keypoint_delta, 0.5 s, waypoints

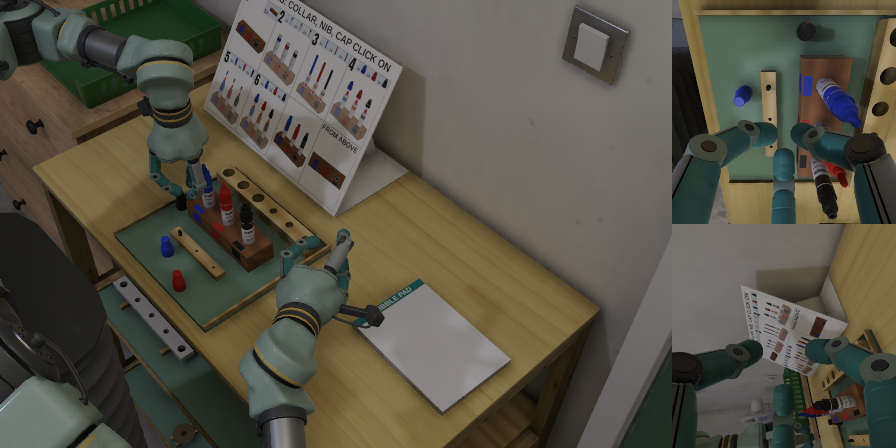R 0 860 774, 27 16 95, -52 85 1, 39, tips 0 -28 146, 24 14 147, -24 14 147. L -242 930 974, 0 100 1, 32 -1 95, 14, tips 0 15 147, 13 -7 147, -13 -7 147. Base. Camera 1065, 0 72 69, 100 -1 0

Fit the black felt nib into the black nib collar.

R501500500502497500497504500t500500500i500500500m500500500 L475576498499500504497500496t500500500i500500500m499500500 B500500500
